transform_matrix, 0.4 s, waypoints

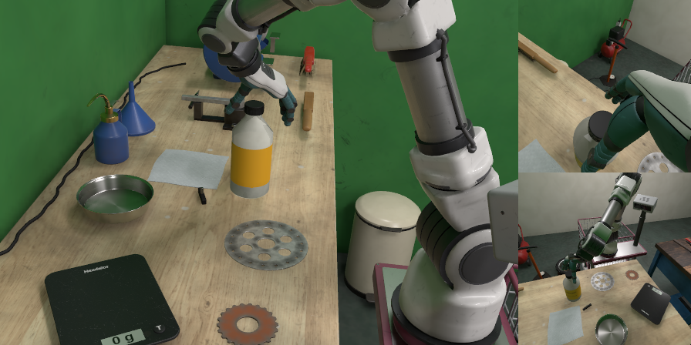R 628 -449 187, 21 -31 -93, -94 -32 -11, 96, tips 15 -12 123, 21 106 124, 4 106 125, -13 107 122. Camera 541 660 666, 6 -87 -49, -99 -10 6
matrix: 0.267 -0.940 0.212 0.628 -0.895 -0.323 -0.307 -0.449 0.357 -0.108 -0.928 0.187; gripper: 0.096; thumb: 0.015 -0.012 0.123; index: 0.021 0.106 0.124; middle: 0.004 0.106 0.125; ring: -0.013 0.107 0.122

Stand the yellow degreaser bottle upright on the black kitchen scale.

matrix: 0.604 -0.705 0.373 0.627 -0.615 -0.709 -0.345 -0.445 0.507 -0.021 -0.861 0.176; index: 0.022 0.106 0.124
